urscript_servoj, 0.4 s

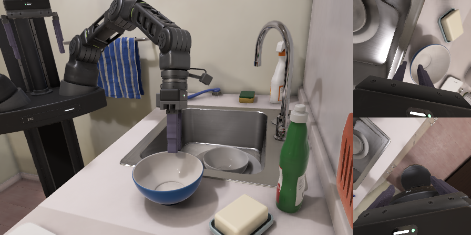R joints -118 15 -78 108 -1 81 38, 321 -3 496, 1 0 -100, 0 -100 0, 110. L joints 9 55 11 56 -17 57 45, 714 196 257, 21 -24 -95, 65 -69 32, 34. Torso joints 595. Camera 1188 -104 560, -78 51 -37, 57 82 -7
servoj([-2.0516, 0.2585, -1.3678, 1.8859, -0.0223, 1.4127, 0.6678]) # right
rq_move(0) # right
servoj([0.1572, 0.9615, 0.1847, 0.9842, -0.2886, 0.9970, 0.7836]) # left
rq_move(176) # left
set_torso([0.595])

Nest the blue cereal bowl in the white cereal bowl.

servoj([-2.0526, 0.2581, -1.3683, 1.8862, -0.0226, 1.4129, 0.6685]) # right
servoj([0.1552, 0.9895, 0.1791, 0.9779, -0.2903, 0.9730, 0.7848]) # left
